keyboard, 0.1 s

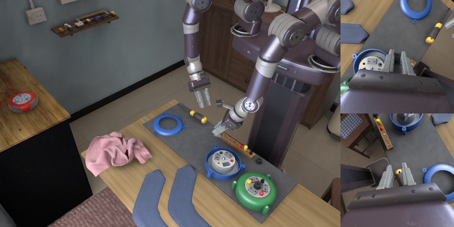R 164 847 1014, 28 79 -55, -89 1 -46, 27. L 201 846 841, -47 86 20, 39 0 92, 20. Base. Camera 976, 0 67 75, 100 0 0

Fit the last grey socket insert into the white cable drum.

L> d5 f2 s24 q8 j1 x8
